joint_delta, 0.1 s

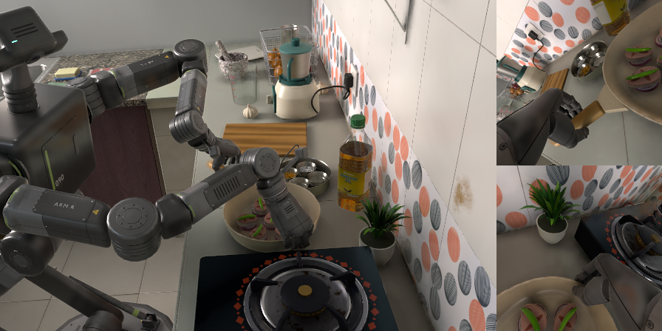R joints 85 2 -75 56 -134 86 -79, 658 9 858, 2 31 -95, 70 -68 -21, 0, tips 15 40 124, 20 52 126, 4 51 125, -13 48 123, -27 49 110. L joints 104 46 -108 127 61 -103 123, 423 239 865, -8 8 -99, -70 -71 0, 25, tips 15 -26 124, 20 -66 125, 4 -66 125, -12 -66 122, -28 -63 109. Torso joints 225. Base. Camera 763 -859 1631, -21 81 -54, 98 20 -7

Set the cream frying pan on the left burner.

R521500507507511528507500t504533483i499480490m501490495r502493497l500500500 L524509520502525489472485t504464485i499518493m500510496r501507498l500500500 B500500500
